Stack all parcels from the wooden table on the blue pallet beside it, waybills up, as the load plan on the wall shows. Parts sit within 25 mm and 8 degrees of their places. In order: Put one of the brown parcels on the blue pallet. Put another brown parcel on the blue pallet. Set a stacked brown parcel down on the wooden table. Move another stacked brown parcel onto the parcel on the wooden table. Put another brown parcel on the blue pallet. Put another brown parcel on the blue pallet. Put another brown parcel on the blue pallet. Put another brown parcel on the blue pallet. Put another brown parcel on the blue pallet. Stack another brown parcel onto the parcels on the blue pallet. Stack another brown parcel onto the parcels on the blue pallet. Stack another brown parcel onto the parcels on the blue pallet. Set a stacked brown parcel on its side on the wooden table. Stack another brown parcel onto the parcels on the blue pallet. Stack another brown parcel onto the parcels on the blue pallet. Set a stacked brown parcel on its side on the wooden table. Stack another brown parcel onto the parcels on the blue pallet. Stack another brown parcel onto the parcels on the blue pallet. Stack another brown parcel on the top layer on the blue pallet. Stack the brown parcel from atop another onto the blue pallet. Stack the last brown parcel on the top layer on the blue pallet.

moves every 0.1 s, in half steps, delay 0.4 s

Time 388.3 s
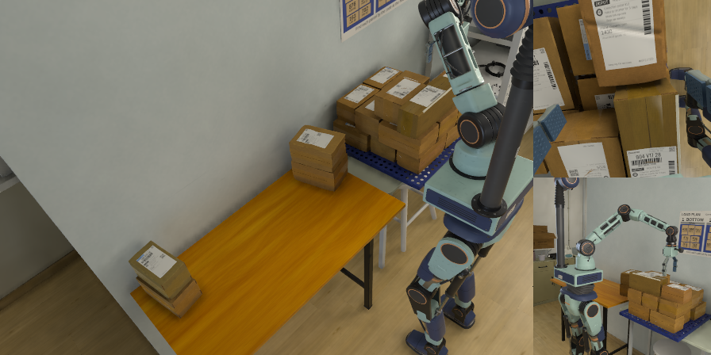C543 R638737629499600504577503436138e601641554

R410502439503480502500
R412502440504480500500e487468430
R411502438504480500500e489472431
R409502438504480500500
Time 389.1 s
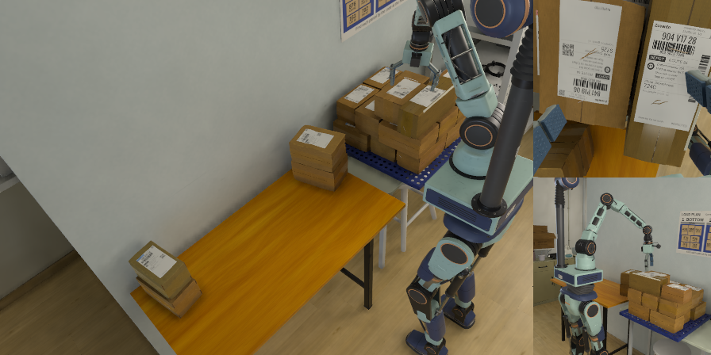C543 R598737601497599513593507463138e590622521

R411502438506480501500
R413502439504478500500
R410502439504478500500
R409502438506478501500
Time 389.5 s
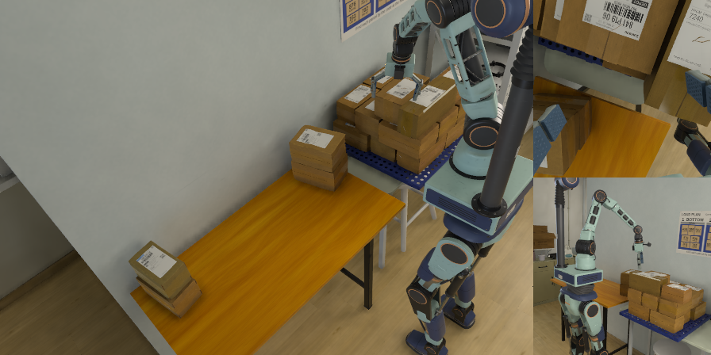C543 R578738588495599516597509479138e592617508

R410500439506478501500e491500467
R410500439505478503500e486504469
R410502439503478502500
R410502437504478500500
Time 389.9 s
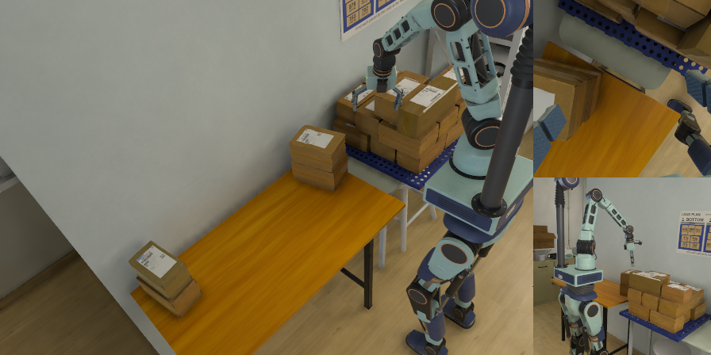C543 R558738574492598520599509496138e594615499

R409502438506478501500
R412502440506478501500
R409500438506478501500
R411500438505478503500
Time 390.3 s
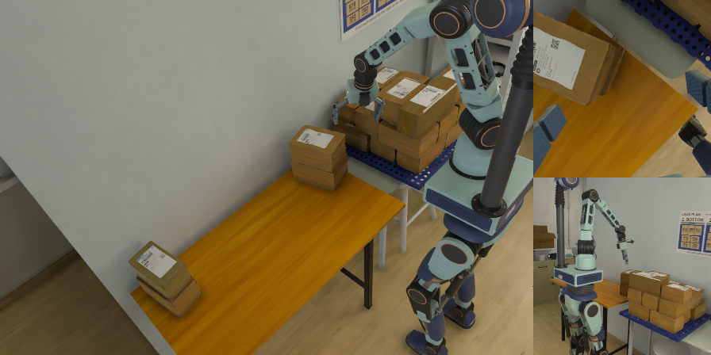C543 R539738561488597522599509513138e590615492

R410502437505478503500
R412502440506478501500
R410502439506478501500
R409500438506480501500
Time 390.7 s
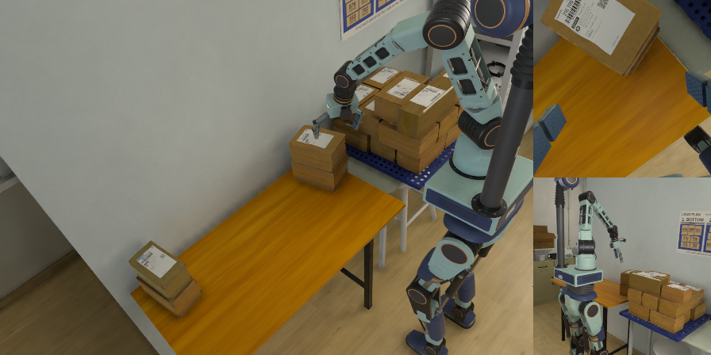C543 R519739547484596525595508530138e584618486

R411500438506480501500
R411502438505478503500e462530469
R412502440503480502500
R409500438504480500500
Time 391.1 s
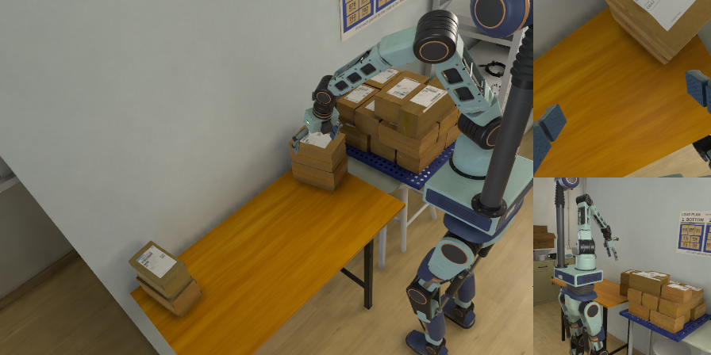C543 R496739532479594527588506546138e574624478

R410502439506480501500
R410502439505480503500
R410504439505480503500
R410508439505480503500
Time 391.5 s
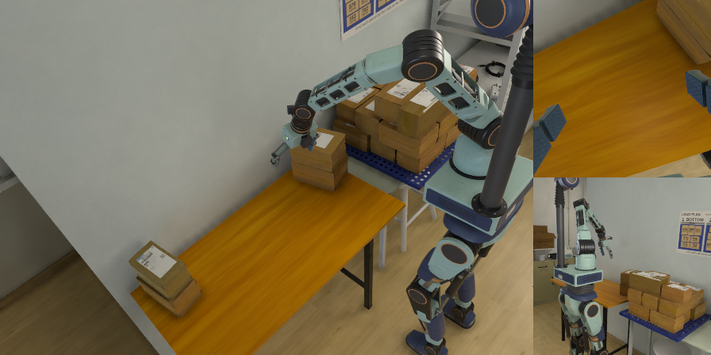C543 R479739520476593527581504558138e568629472

R410516439505480503500
R420530447503482502500
R430544453503486502500
R453548469503490502500
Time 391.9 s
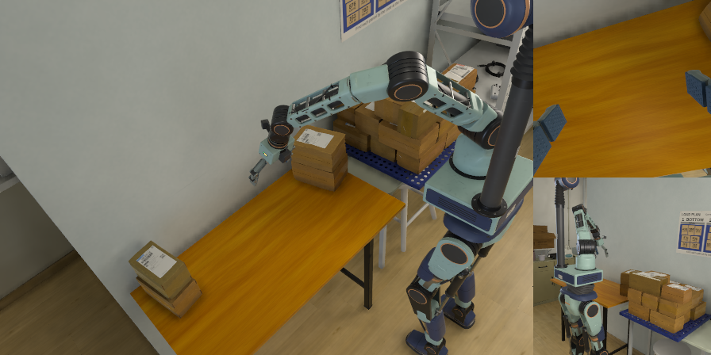C543 R459740506471592527571502570138e558639468

R477546484501494503500
R494526499
hold
hold
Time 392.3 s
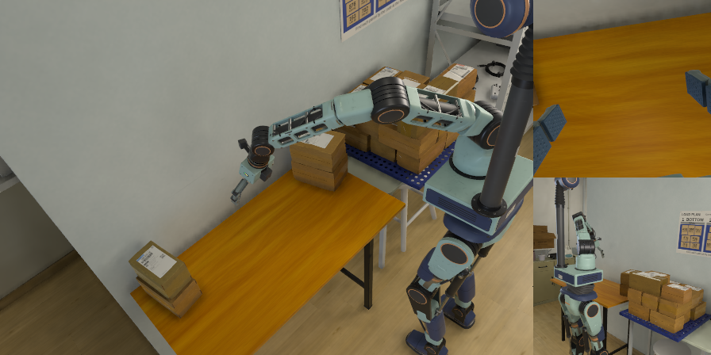C543 R442748495468591526563499578138e548653466

hold
hold
B500501500
B500505500
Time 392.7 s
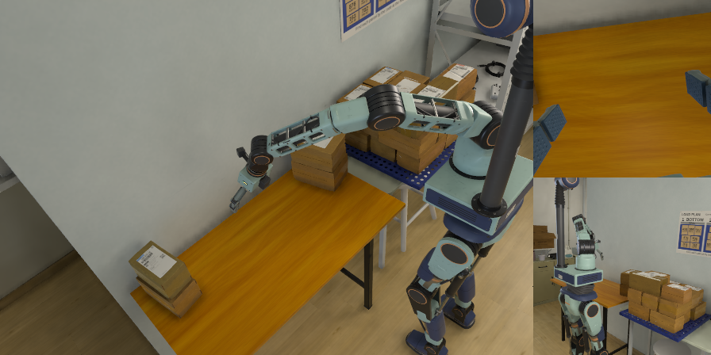C543 R441753494467591526561500579138e545657466

B500509500
B500512500
B500515500
B500519500
B500523500
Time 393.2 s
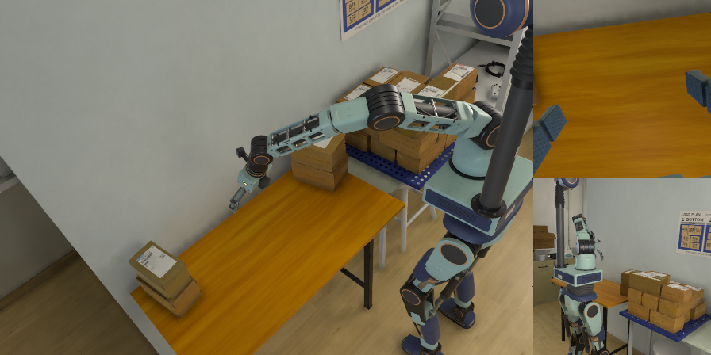C543 R440752493467591526561500579138e545657465

B500526500
B500528500
B500530500
B500533500
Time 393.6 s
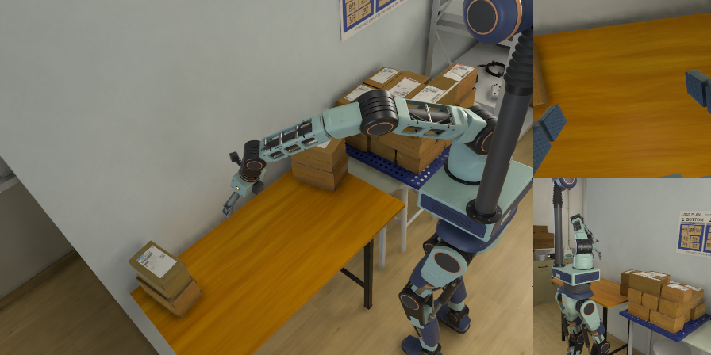C543 R435752488467591526561500579138e540657460

B500535500
B500536500
B500537500
B500538500
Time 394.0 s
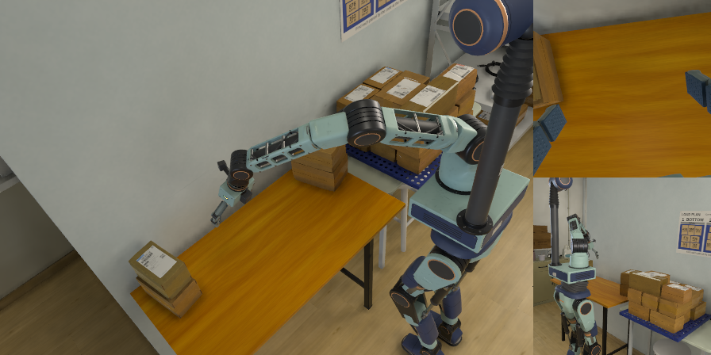C543 R425752479467591526561500579138e531657452

B500538500
B500537500
B500538500
B500536500
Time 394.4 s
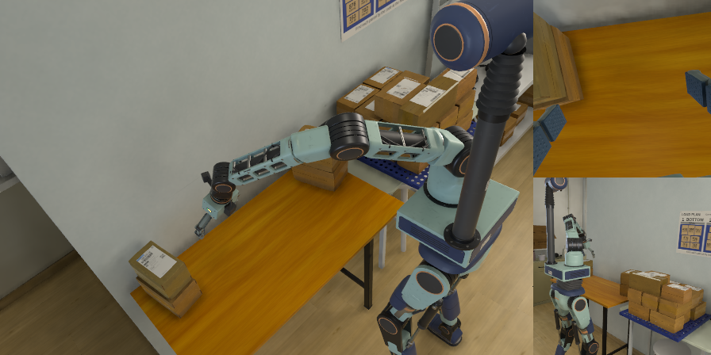C543 R412752467467591526561500579138e516657438

B500536500
B500534500
B500531500
B500529500
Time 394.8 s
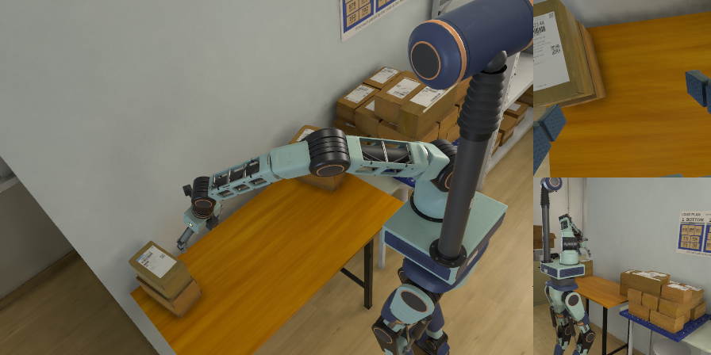C543 R401753457467591526561500579138e508657430

B500527500
B500524500
B500520500
B500518500
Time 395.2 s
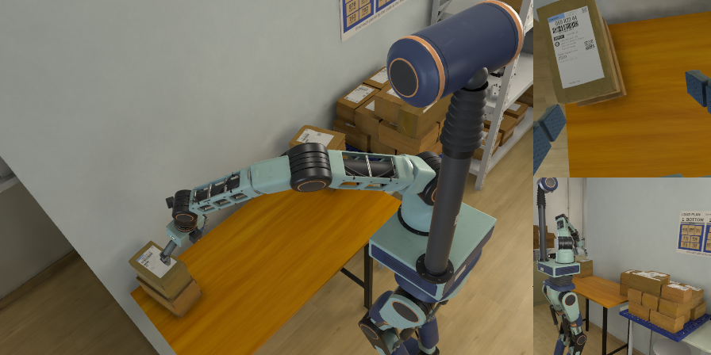C543 R391753447467591526561500579138e496657419

B501514500
B501511500
B500507500
hold
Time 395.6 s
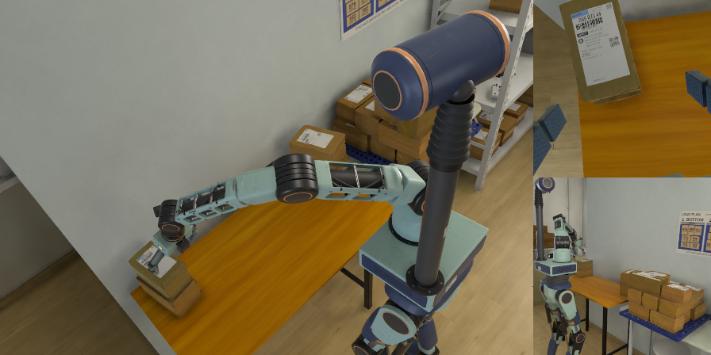C543 R383753440467591526561500579138e489657412

hold
hold
hold
hold
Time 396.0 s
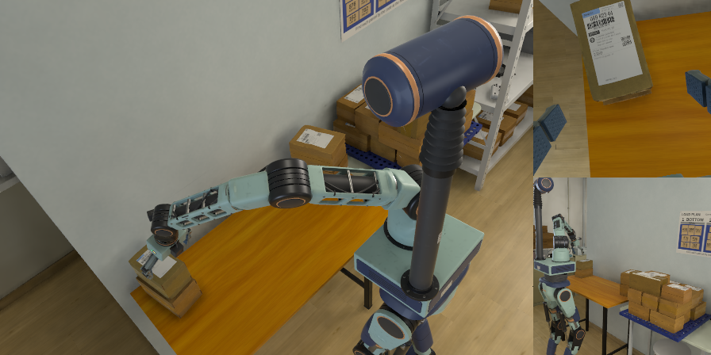C543 R380753437467591526561500579138e485657409

R488506509502500501484
R473514519502500504500
R455526530502500504500
R440532537504500505500
R431538544505500507500
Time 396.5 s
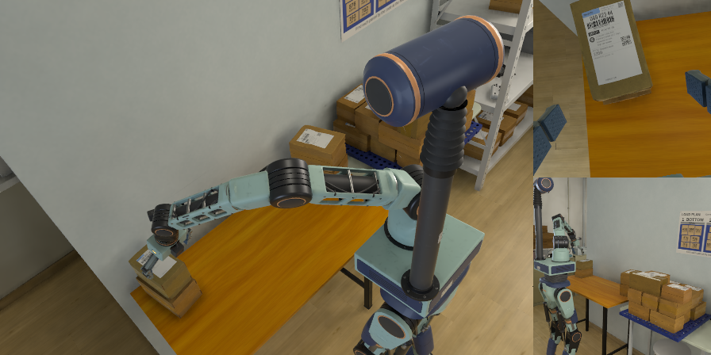C543 R380753437467591526561500579138e484658409

R434540543505500507500
R448542535503500506500
R466544522501500505500
R483544509
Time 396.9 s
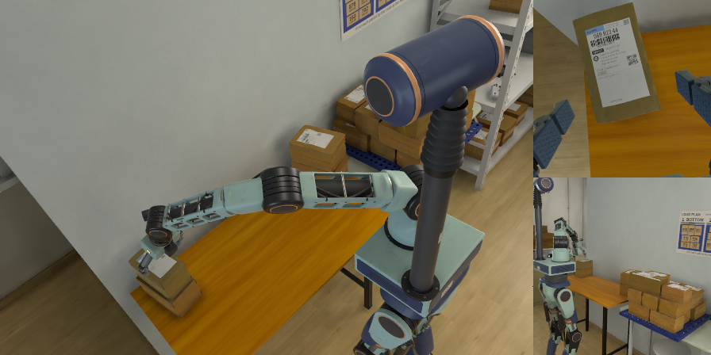C543 R371757443465589528562499579122e479668413

R495544501
R498538499
R498530499
R498516499
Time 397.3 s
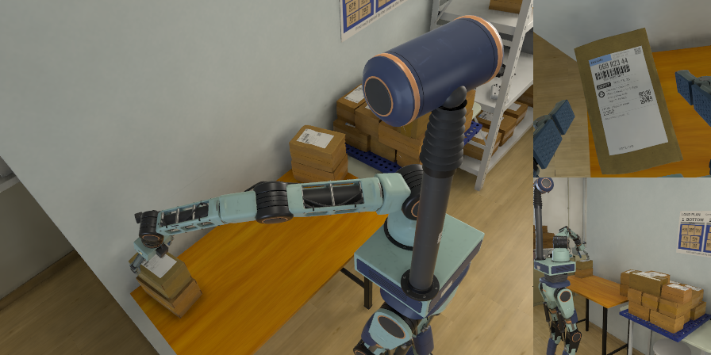C543 R360767451462587531562500578122e472686422

R500506500
hold
R500500500502500501477
hold
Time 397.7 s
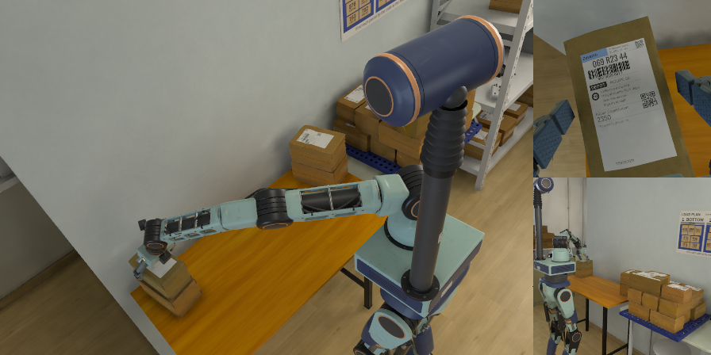C543 R359775451461587531562500578122e471692422

R501500498500500500500
R500500500
hold
hold
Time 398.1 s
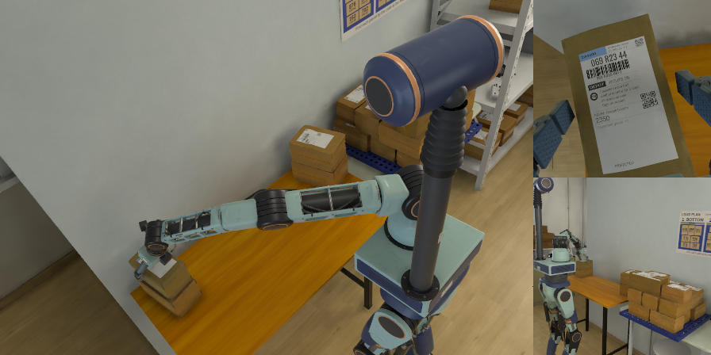C543 R359776451461587531562500578121e471692422

hold
R500500500500500500494
hold
hold
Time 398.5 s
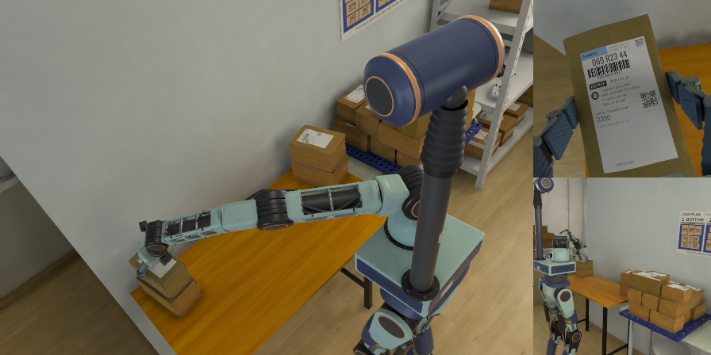C543 R359776451461587531562500578103e471692422

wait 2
R500484500
R502464504
R522448517500504500500
R548448537500510500500
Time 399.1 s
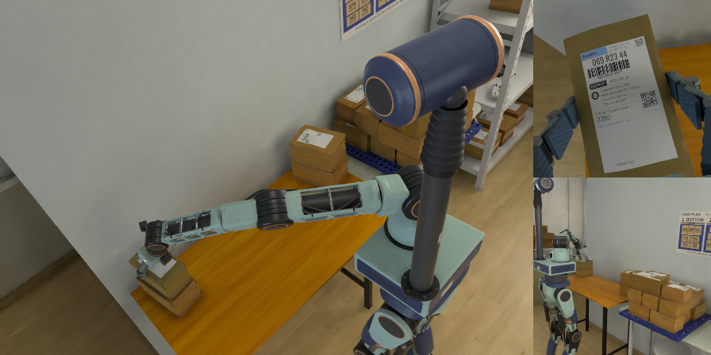C543 R359776451461587531562500578102e471692422

R570458552500514500500
R583466559500516500500
R589472565499518497500
R589476565499518497500
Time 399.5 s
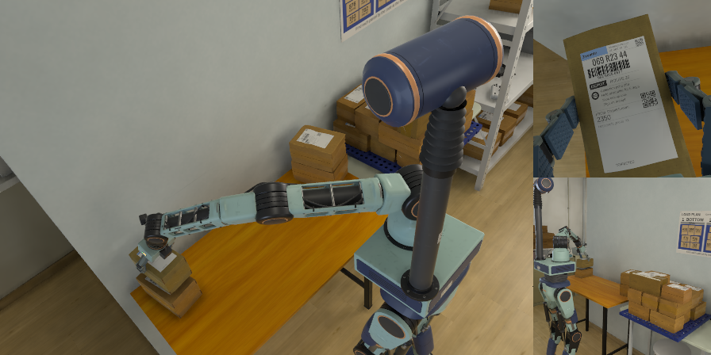C543 R363768454461586532564500577102e472684420

R588478567501520498500
R587478566501520498500
R587478566499518497500e525458501
R588478567499518497500e526460503
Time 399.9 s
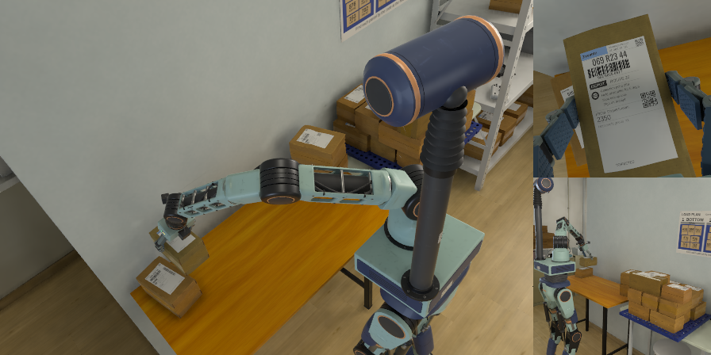C543 R381761467465586536572501569102e479663417

R586478563501520498500e526462508
R587478566501520498500
R588478567501520498500
R587478566501520498500
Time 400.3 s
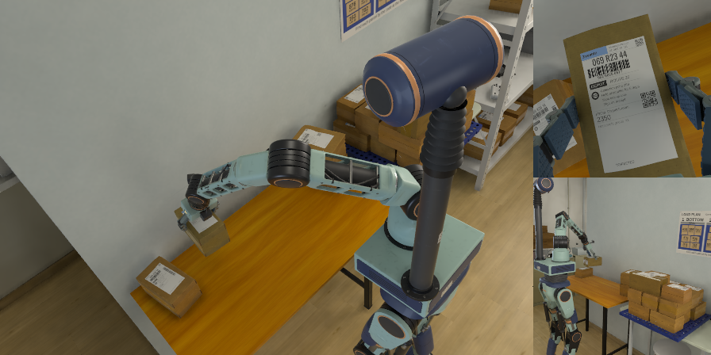C543 R400757481470587540581501559102e486651417

R587478566501520498500
R586478563501520498500
R586478563498520499500
R588478564498520499500
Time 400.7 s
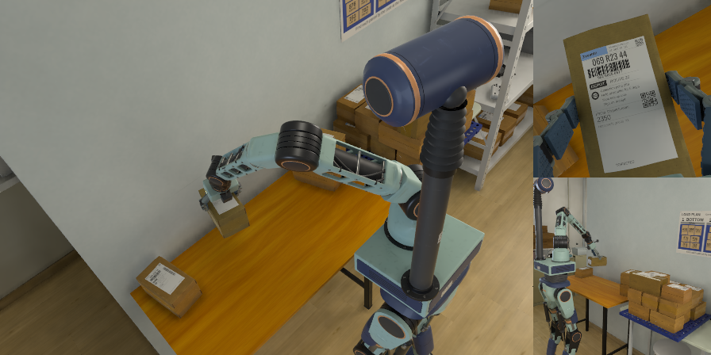C543 R419752496476587544589501546102e492642420

R588478567501520498500
R588478567501520498500
R588478564500520500500
R586478563500520500500
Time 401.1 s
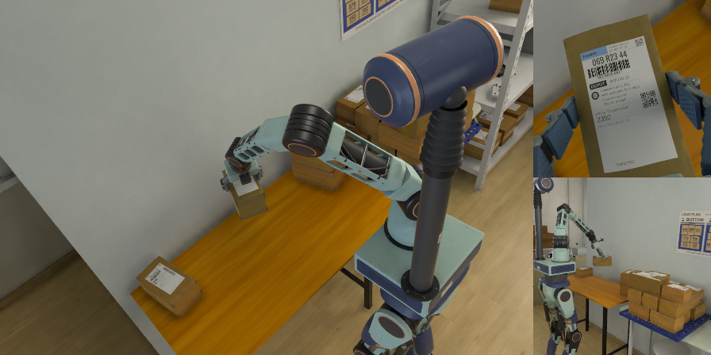C543 R438747510483587547595501532102e498636424

R588478564501522498500
R588478564501520498500
R586478563500520500500
R586478563500520500500
